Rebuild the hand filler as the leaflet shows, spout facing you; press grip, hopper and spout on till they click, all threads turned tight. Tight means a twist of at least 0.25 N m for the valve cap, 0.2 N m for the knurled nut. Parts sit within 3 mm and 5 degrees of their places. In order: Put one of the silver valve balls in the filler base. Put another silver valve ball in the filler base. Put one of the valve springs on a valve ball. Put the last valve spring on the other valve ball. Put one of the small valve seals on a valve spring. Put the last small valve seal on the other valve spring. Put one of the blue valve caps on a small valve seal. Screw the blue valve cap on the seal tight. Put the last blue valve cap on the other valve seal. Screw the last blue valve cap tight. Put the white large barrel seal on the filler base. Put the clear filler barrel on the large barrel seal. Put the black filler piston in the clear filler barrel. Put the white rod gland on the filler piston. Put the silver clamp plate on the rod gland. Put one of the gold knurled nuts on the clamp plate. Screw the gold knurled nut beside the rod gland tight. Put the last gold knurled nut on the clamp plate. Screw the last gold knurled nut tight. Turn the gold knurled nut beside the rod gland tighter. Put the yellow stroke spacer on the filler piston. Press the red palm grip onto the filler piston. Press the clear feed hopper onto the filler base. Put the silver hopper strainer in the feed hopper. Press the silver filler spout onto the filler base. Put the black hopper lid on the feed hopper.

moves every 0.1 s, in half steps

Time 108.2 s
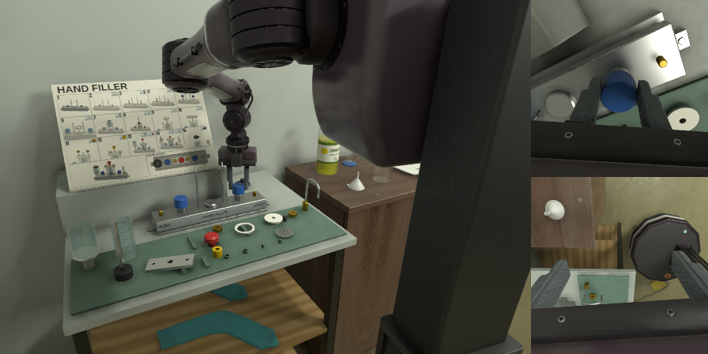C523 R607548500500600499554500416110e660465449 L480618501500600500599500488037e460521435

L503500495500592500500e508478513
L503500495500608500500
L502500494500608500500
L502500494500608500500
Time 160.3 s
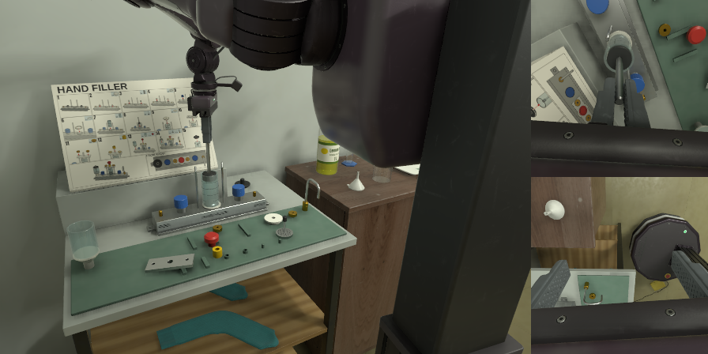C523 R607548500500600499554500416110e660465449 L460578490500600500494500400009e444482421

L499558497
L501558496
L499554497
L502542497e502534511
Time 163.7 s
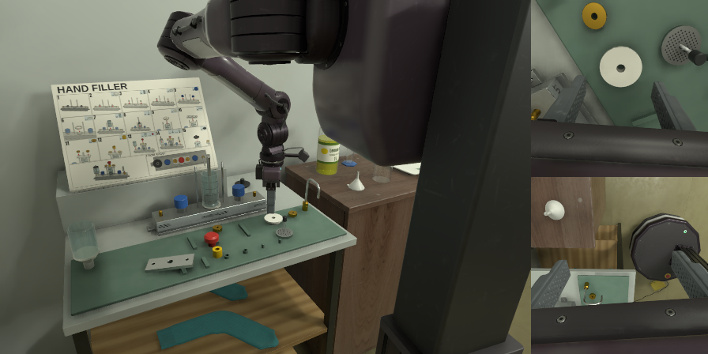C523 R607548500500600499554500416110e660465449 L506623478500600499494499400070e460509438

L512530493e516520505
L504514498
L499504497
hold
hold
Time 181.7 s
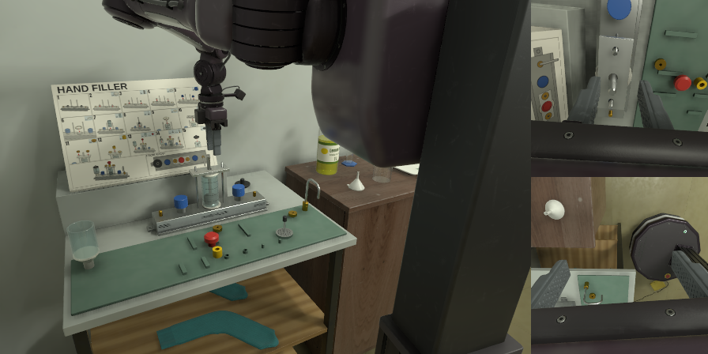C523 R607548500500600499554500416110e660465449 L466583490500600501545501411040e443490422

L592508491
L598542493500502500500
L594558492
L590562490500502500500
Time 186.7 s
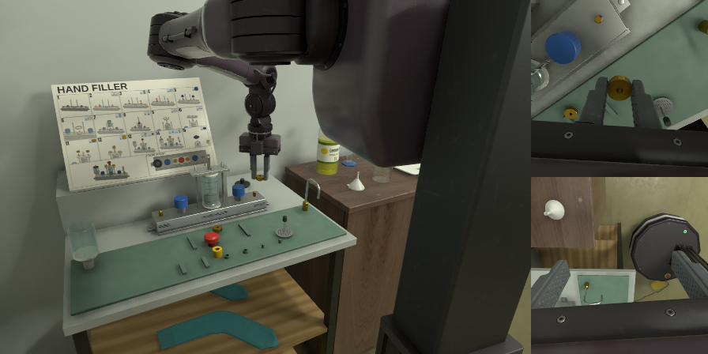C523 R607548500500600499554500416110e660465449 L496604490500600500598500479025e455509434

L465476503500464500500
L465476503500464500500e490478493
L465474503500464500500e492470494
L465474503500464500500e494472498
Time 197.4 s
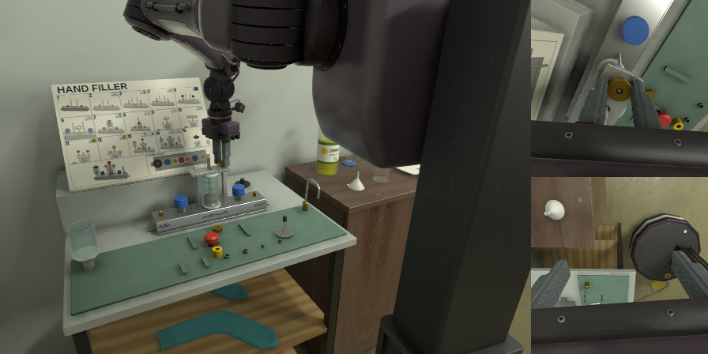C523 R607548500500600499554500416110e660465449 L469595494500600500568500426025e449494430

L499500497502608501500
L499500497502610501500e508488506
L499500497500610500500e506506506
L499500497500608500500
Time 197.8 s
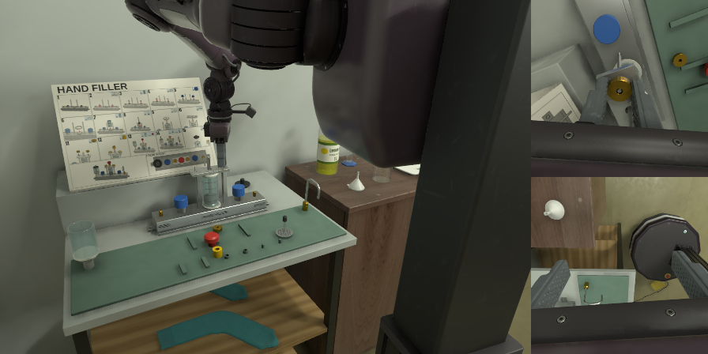C523 R607548500500600499554500416110e660465449 L469595494500600500491500400025e450491430

L499500497502608501500e502502501
L499500497500610500500e502512504
L499500497500610500500
L499500497500610500500e504504505
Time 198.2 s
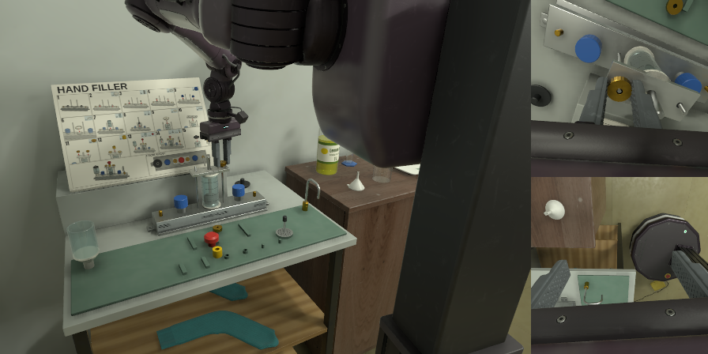C523 R607548500500600499554500416110e660465449 L469595494500600500420500440025e450490430

L499500497500610500500
L499500497500608500500e503500502
L499500497500610500500e502512504
L499500497500610500500
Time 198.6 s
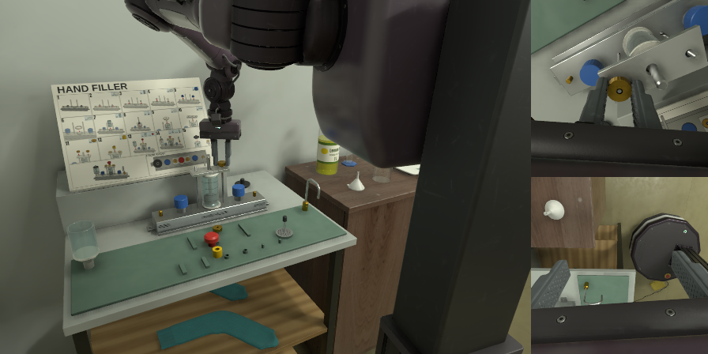C523 R607548500500600499554500416110e660465449 L469595494500600500402500519025e450491430

L499500497500608500500e507502507
L499500497500610500500e506508506
L499500497500610500500e506508506
L499500497500610500500e506506506
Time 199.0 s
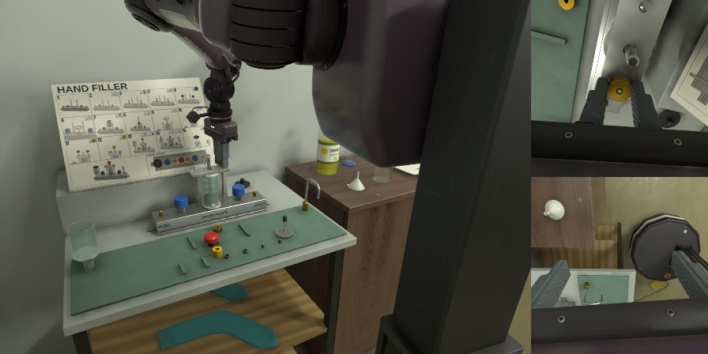C523 R607548500500600499554500416110e660465449 L469595494500600500449500586025e450491430

L501500498500608500510
L501500498500608500500
L501500498500602500500
L499500497500564500500
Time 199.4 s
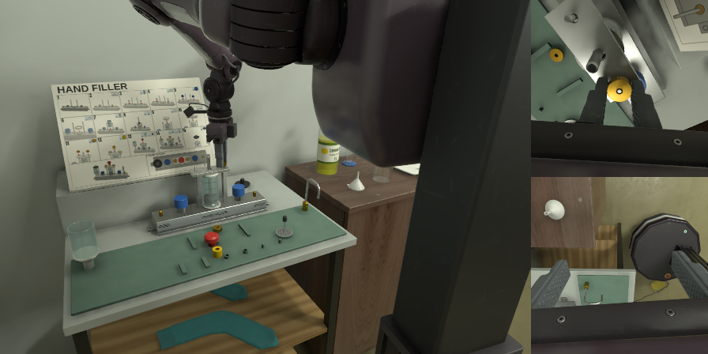C523 R607548500500600499554500416110e660465449 L469595494500600501527499596025e452487431

hold
L498498499500502500500
hold
L499498497500500500500
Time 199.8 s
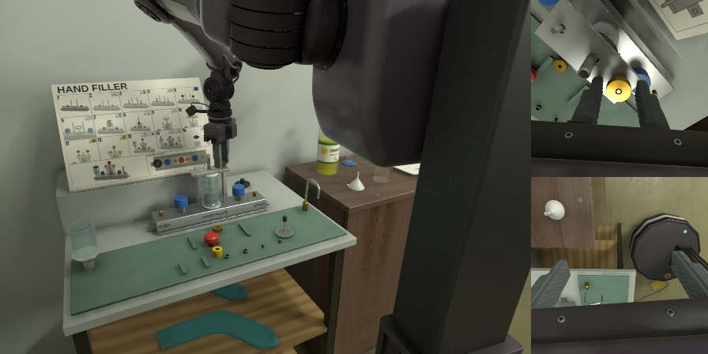C523 R607548500500600499554500416110e660465449 L469596495500600500536500593035e452487431

hold
hold
L499498497500452500500
L499498497500406500500
L498500496500392500500
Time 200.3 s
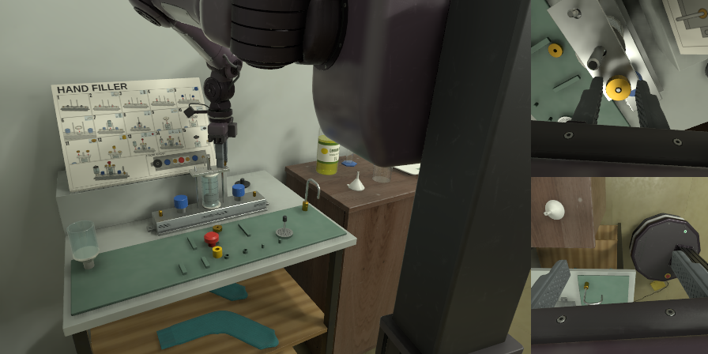C523 R607548500500600499554500416110e660465449 L469595495500600500502500600035e451489431

L498500496500392500500
L501498496500390500500
L499498497500390500500
L499500497502392501500
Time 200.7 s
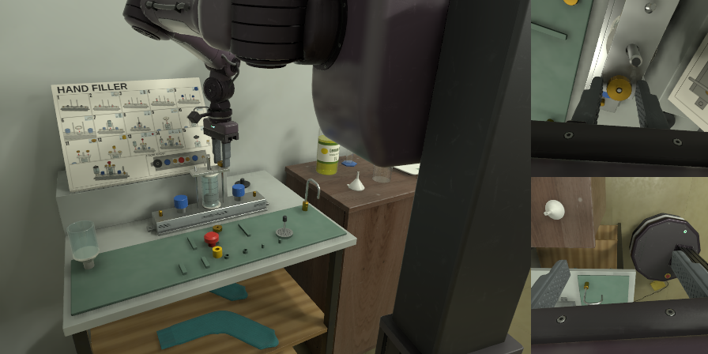C523 R607548500500600499554500416110e660465449 L469595494500600500427500568035e449495429

L501500496502392501500
L501498496501392498500
Re495498504 L499498497501390498500e502518501
L499500497500390500500e506504506
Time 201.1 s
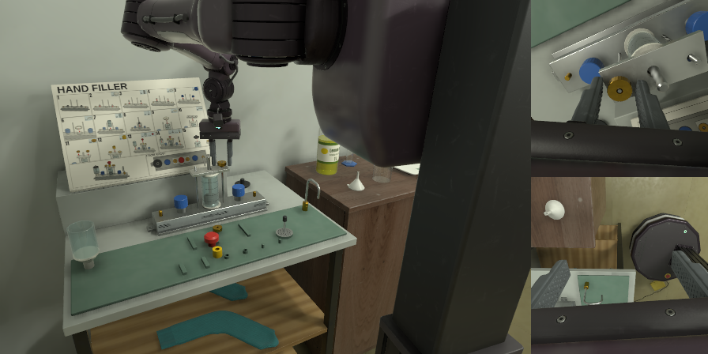C523 R607548500500600499554500416110e660465449 L469595494500600500400500492035e447500428

L501500498500392500500
L501498498500392500500e506502506
L499498497500390500500e506498506
L499496497500390500500e506496506
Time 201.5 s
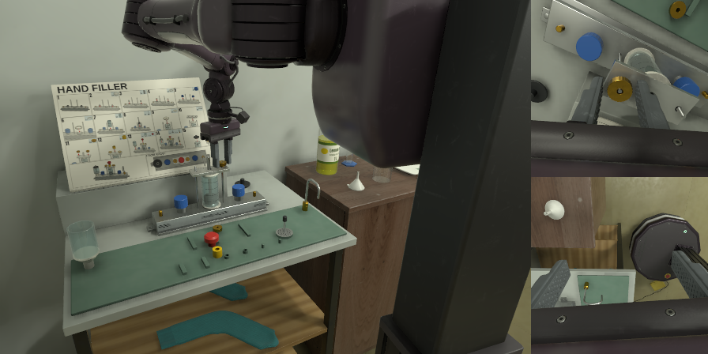C523 R607548500500600499554500416110e660465449 L469595495500600500439500421035e447500428

L499500497500390500500
L499500497500390500500e506504506
L498500496500392500500e504502505
L499498497500392500500e506498506
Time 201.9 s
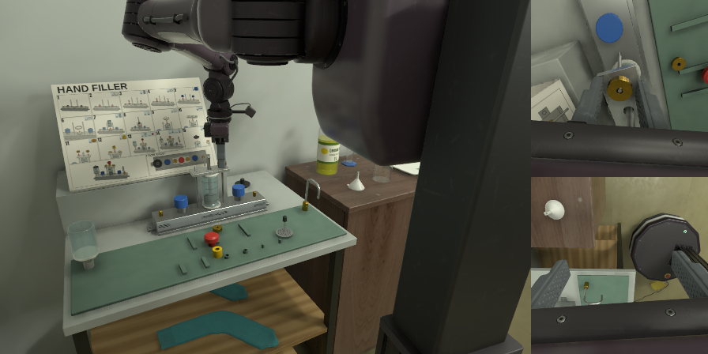C523 R607548500500600499554500416110e660465449 L469596495500600500518500402035e447500428

L499498497500390500500e506500506
L500496500502390501500e506500506
L501500496500390500500e504504505
L499498497500392500500e504502508
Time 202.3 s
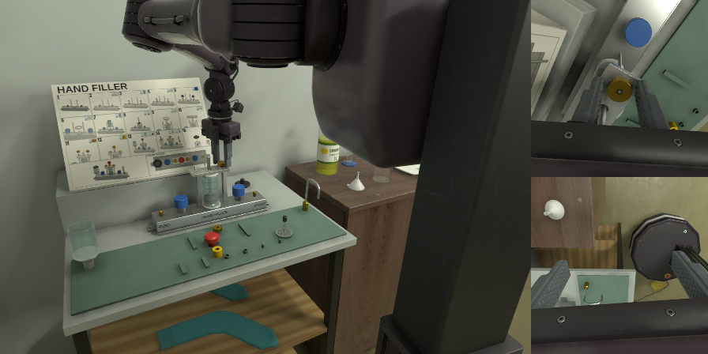C523 R607548500500600499554500416110e660465449 L469595495500600500586500448035e447500428

L499498497500392500500e506502506
L499500497501390498500e502502504
L499500497501390498486
L499498497500390500500
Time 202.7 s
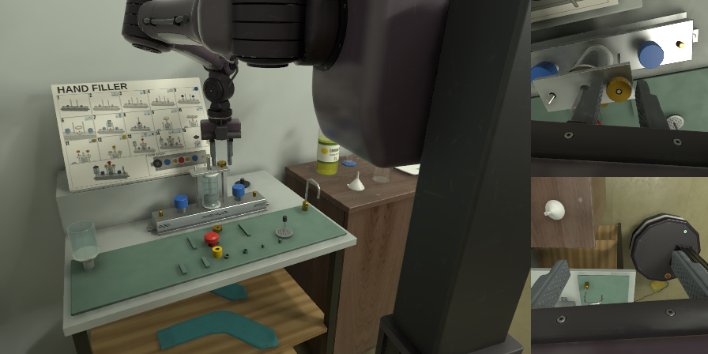C523 R607548500500600499554500416110e660465449 L469595495500600500596500529035e447501428

L499500494500398500500
L498500496500438500500
L499498497500480500500
hold
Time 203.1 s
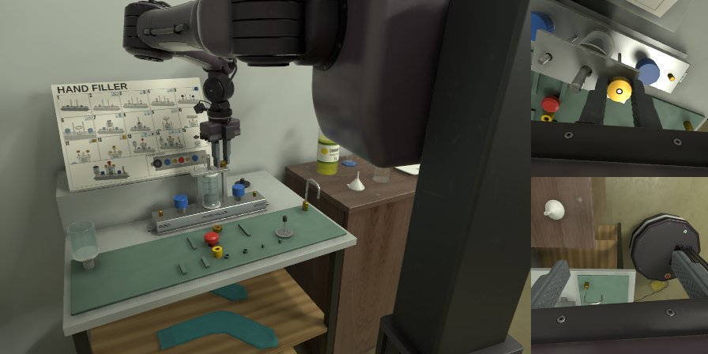C523 R607548500500600499554500416110e660465449 L469595494500600500571500570025e446505427

L499498497500500500495
hold
hold
L499498497500546500500e507486507
L501498498500594500500e510464514
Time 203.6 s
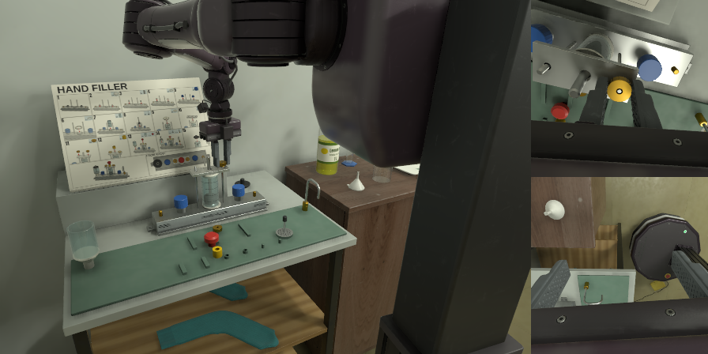C523 R607548500500600499554500416110e660465449 L469595494500600500586500551025e447503428

L501498498500608500500
L499498497500608500500e512474510
L499498497500610500500
L499498497500610500500
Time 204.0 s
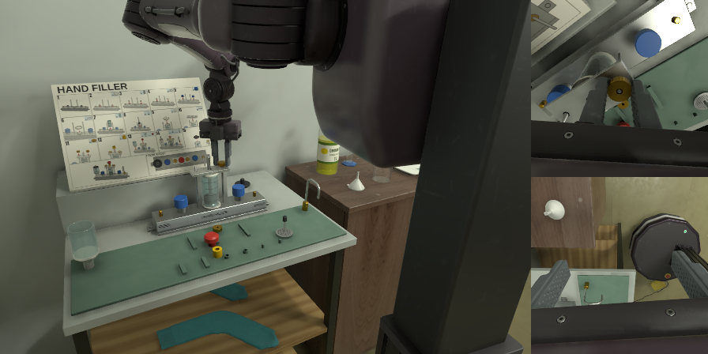C523 R607548500500600499554500416110e660465449 L469595494500600500595500470025e448497429

L499498497500608500500
L499500497500608500500
L499498497500610500500e515474510
L499498497500610500500
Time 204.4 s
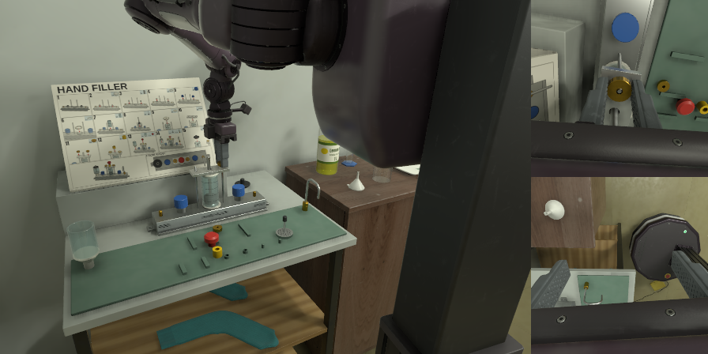C523 R607548500500600499554500416110e660465449 L469596494500600500542500409025e450492430

L499498497500608500500e507500507
L499498497500608500500
L499498497500610500500e506504506
L499500497502610501500e502512504
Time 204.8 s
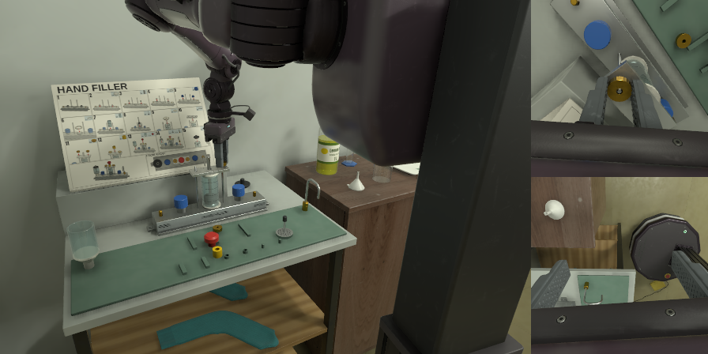C523 R607548500500600499554500416110e660465449 L469596494500600500461500408025e450491430

L499498497502608501500
L499498497500610500500e503498502
L499498497500610500500e504508505
L499498497500610500500e506508506
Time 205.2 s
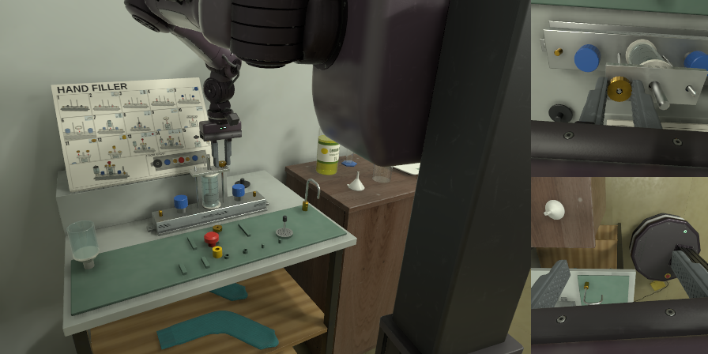C523 R607548500500600499554500416110e660465449 L469596494500600500405500468025e450491430

L499498497500610500500e507506507
L499498497500610500500e506506506
L499498497500608500500
L499498497500608500500e507504507
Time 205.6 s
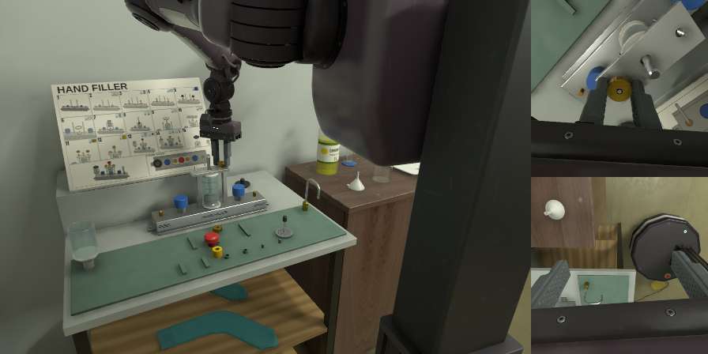C523 R607548500500600499554500416110e660465449 L469596494500600500412500548025e450490430

L499498497500610500500e504510505
L499498497500610500500
L499498497500610500500e505498503
L501500498500610500510
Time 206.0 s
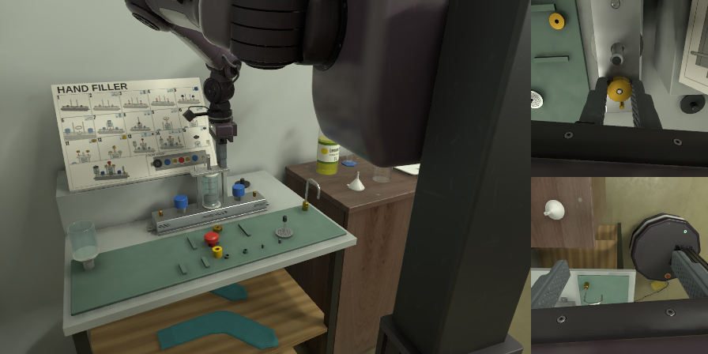C523 R607548500500600499554500416110e660465449 L469596494500600500478500597025e450490430

L501500498500610500500
L501498498500602500500
L499498497500562500500
L498498499500520500500
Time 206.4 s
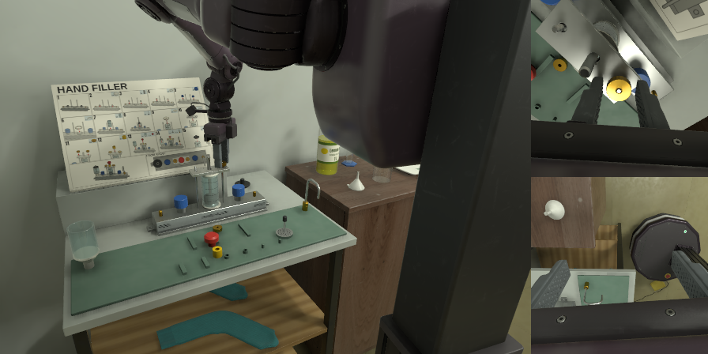C523 R607548500500600499554500416110e660465449 L469595495500600500536500593035e453487431

L499500497
L498500496500500500500
hold
hold
hold
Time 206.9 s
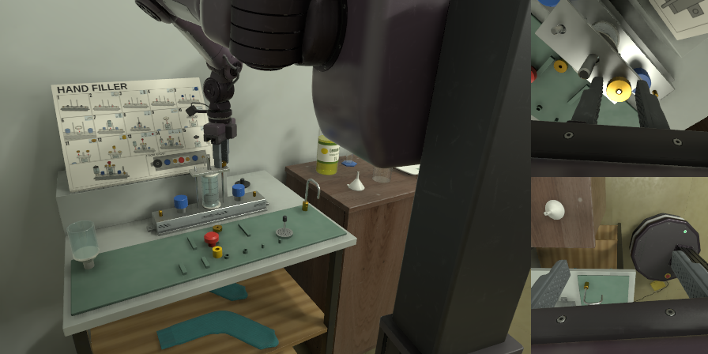C523 R607548500500600499554500416110e660465449 L469596495500600500536500593035e453487431

L499498497500452500500
L501498496500406500500
L499500497500392500500
L498500496500392500500
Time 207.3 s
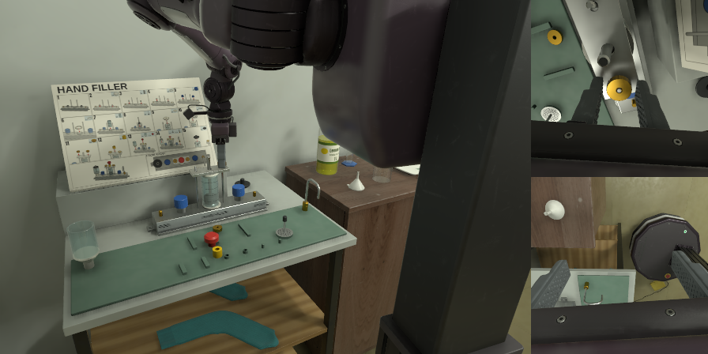C523 R607548500500600499554500416110e660465449 L469596495500600500481500598035e451491430

L501498496501392498500
L499498497502390501500
L499500497502390501500
L499500497500392500500
